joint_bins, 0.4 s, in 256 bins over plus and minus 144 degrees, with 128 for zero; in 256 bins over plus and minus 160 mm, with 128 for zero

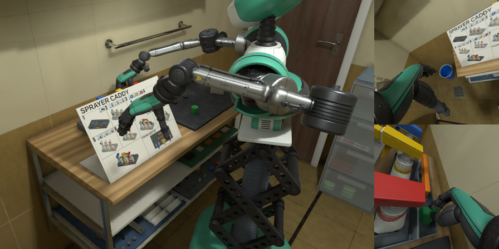R joints 87 33 -102 52 115 -37 -31, 678 -202 94, 4 3 -100, 80 60 5, 5, tips 15 36 124, 24 57 125, 6 54 125, -10 43 56, -22 42 51. L joints 75 132 -56 132 109 -59 6, 301 437 335, -1 0 -100, -100 0 1, 96, tips 15 12 123, 21 -106 124, 4 -106 125, -12 -107 122, -28 -104 102. Torso joints 295. Base. Camera 22 1106 797, 20 -83 -52, -96 -26 4

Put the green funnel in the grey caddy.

125 126 128 125 131 130 124 0 128 128 128 128 128 128 128 128 128 128 128 128 128 128 128 128 128 128 128 128 128 128 255 128 128 128 128 128 128 128 128 128 128 128 128 128 128 128 128 128 128 128
